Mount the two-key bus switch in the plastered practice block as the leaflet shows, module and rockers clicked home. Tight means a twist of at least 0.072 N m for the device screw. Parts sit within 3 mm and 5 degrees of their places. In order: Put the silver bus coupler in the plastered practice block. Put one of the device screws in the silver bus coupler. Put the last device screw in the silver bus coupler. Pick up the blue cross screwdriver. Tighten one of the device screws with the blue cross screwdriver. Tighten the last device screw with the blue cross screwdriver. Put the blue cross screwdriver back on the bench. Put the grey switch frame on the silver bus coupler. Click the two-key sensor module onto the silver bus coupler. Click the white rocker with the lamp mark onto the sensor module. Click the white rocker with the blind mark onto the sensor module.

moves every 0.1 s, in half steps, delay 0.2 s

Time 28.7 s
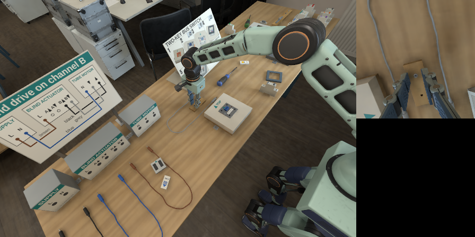C556 R500674391500600500427500568026e565566346

hold
R500498500500500500474
hold
hold
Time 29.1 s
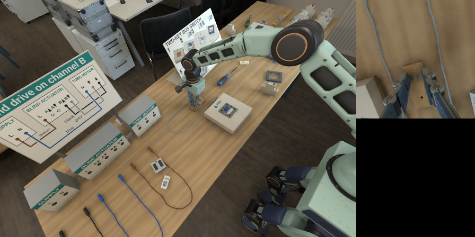C556 R500676391500600500427500568026e565566346

hold
hold
hold
hold
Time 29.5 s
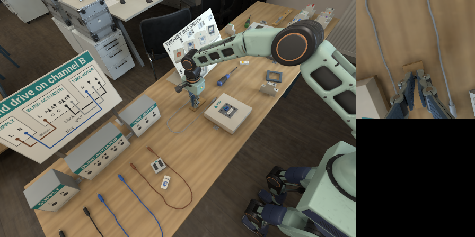C556 R500676391500600500427500568008e565566346

hold
R500488500
R500470500
R500448500
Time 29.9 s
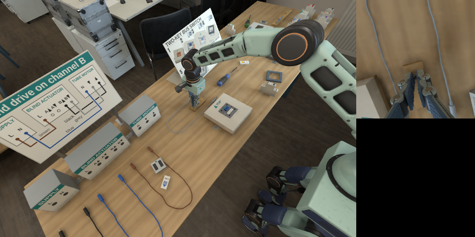C556 R500676391500600500427500568008e565566346

R504432498
R525418494
R550414489
R582442481
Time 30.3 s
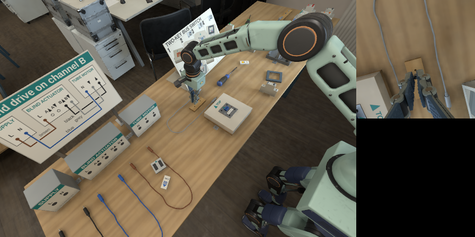C556 R501665391500600501427499568008e567561344

R606480472
R619500469
R620502471
R616506470
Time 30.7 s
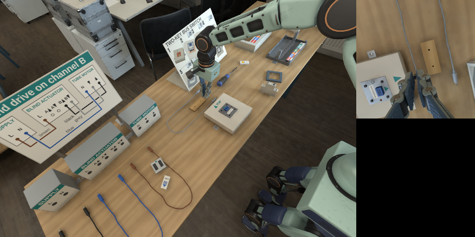C556 R517653388499600501427499568008e580544339

R608516471
R571536482
R531550494498500499500
R507538501
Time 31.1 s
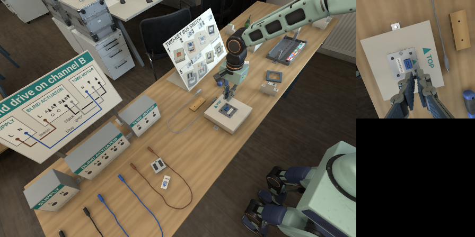C556 R543655381499600501427499568008e595533332

R500514500
hold
hold
hold
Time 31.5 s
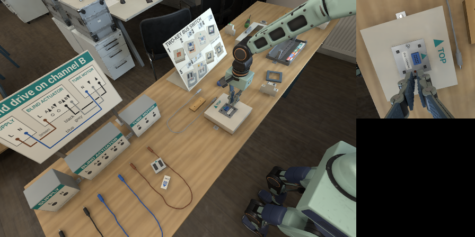C556 R547662381500600500427500568008e595534335

R500508503
R501518506
R499520504
R499516502
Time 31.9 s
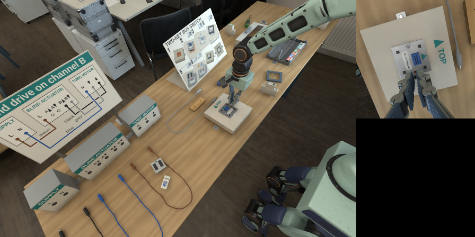C556 R547662381500600500427500568008e594535335

R500514500
R500516500
R500518500
hold
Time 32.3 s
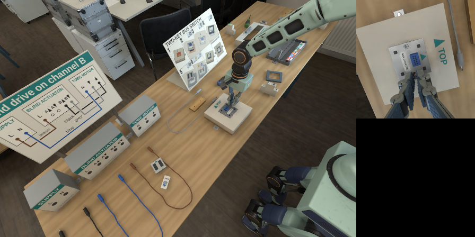C556 R547665381500600501427499568008e594536337

hold
R500508500
R500496500
R501486498
R501478498
R500484500
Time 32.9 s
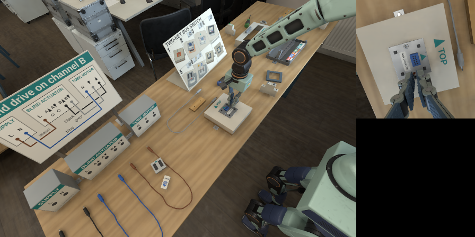C556 R547665381500600500427500568008e594536336

hold
hold
hold
R500510497
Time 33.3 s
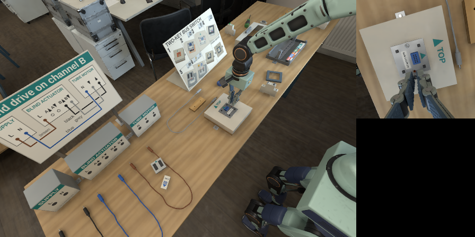C556 R547662381500600500427500568008e595535335

R500518497
R498518499
R500516500
R500516500
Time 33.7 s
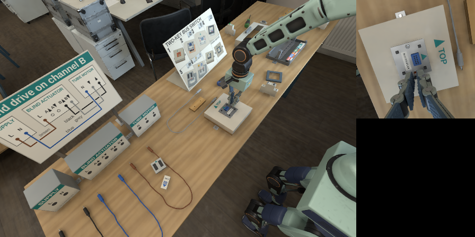C556 R547664381500600500427500568008e594535336

R501514498
R500514500
hold
hold
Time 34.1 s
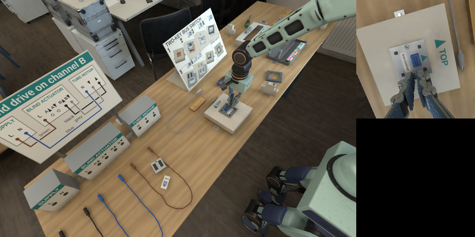C556 R547666381500600501427499568008e593536336

R501504498
R501492498
R501482498
R500476500
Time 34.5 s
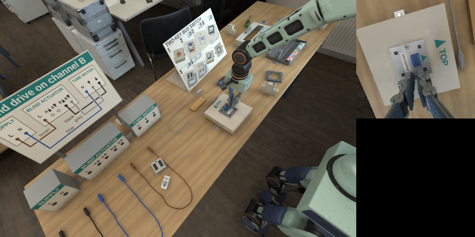C556 R547666381500600501427499568008e594536336

R499486502
hold
R500500500
hold
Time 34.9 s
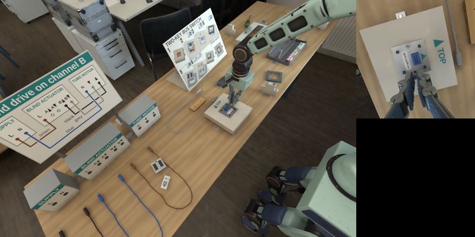C556 R547662381500600500427499568008e595534335

hold
hold
R500510500
R501518498
R500514500
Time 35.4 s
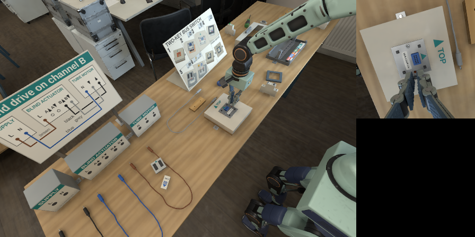C556 R547662381500600500427500568008e595534335

R500504500
hold
hold
hold
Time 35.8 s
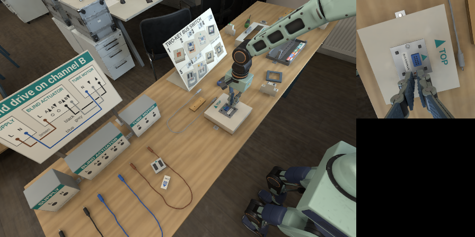C556 R547665381500600500427500568008e594535336

R499504502
R497506500
R498506499
hold
R500502500
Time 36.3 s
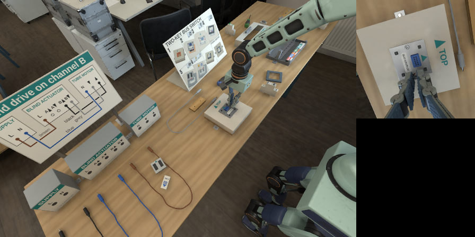C556 R547666381500600500427500568008e594536336

hold
R500502500
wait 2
R501502498
hold
R500502500
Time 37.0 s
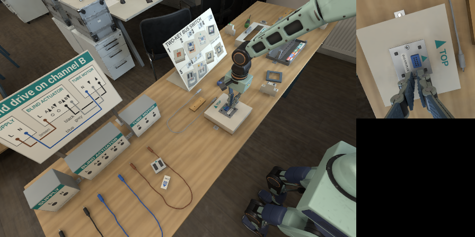C556 R547666381500600500427500568008e593536336

R499506502
R499510502
hold
hold
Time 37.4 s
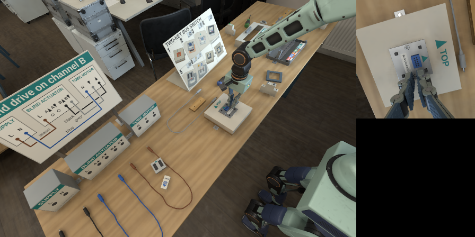C556 R547667381500600500427500568008e593537337

hold
hold
R500500500500500500510
R500500500500500500505
hold
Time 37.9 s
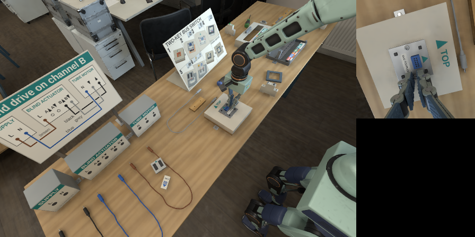C556 R547668381500600500427500568008e593537337

hold
hold
hold
R502468501
R498436509501500498540
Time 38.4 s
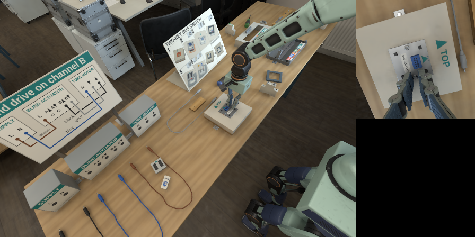C556 R547668381500600500427500568013e593537337

R493430541509500492540
R486448578516500482540
R482472606521500476536
R481492620526498474500
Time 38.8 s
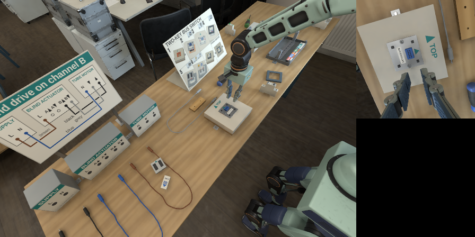C556 R546655387504600505427499568030e594534333

R481502623528498474500
R482504626530500472500
R482518613527500476500
R484536597525498479500
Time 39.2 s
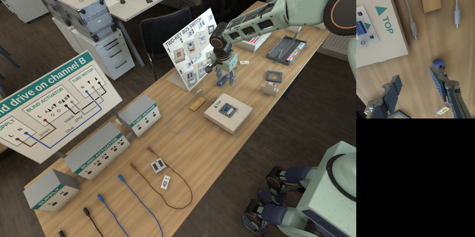C556 R541653413522595523426501568060e581544339

R491552559516498487500
R497560523
R501540506
R502514501
